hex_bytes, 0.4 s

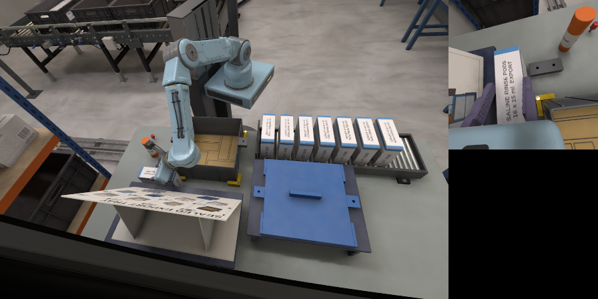R -341 671 428, -77 62 15, 17 -2 98, 48. Base. Camera 813, -9 80 59, 99 12 0

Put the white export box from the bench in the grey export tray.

9868059EB800800800772800800800
